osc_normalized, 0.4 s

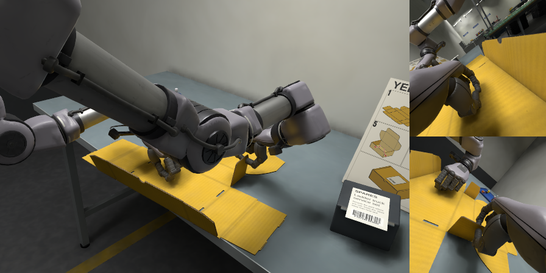R 602 -86 854, 1 26 -97, 3 97 26, 0, tips 16 38 106, 21 51 107, 5 45 63, -12 43 56, -28 40 51. L 445 35 804, 0 -33 -94, -9 94 -33, 0, tips 14 -43 106, 21 -51 110, 5 -44 68, -12 -41 60, -27 -38 55. Base. Camera 0 -531 1317, 63 62 -47, 72 -70 4

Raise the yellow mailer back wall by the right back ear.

[-0.049, -0.018, -0.004, -0.001, -0.001, -0.055, 1.00, 0.003, 0.038, -0.013, 0.000, -0.032, -0.019, 0.000, 0.000, 0.000, 0.000, 0.000, 0.000, 0.000, 0.000, 0.000, -0.001, -0.003, 0.045, 0.001, 0.001, -0.001, 1.00, 0.000, 0.000, 0.000, 0.000, 0.000, 0.000, 0.000, 0.000, 0.000, 0.000, 0.000, 0.000, 0.000, 0.000, 0.000, 0.000, 0.000, 0.000]
